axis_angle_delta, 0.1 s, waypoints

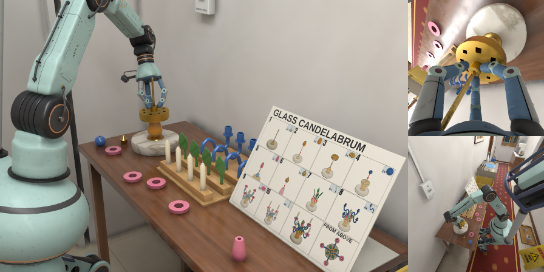R 410 84 162, -18 -43 -89, 97 8 -23, 25, tips 0 -23 147, 15 9 144, -19 10 147. Base. Camera -538 -1146 669, 65 66 -38, 71 -70 -1

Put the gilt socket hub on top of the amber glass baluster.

position: 0.0 0.0 1.2; rotation: 0.93 -0.34 -0.11 0.2; gripper: 3.9; thumb: 0.0 -0.5 0.0; index: 0.9 0.5 0.2; middle: -0.6 0.4 0.0
base: 0.0 0.0 0.0
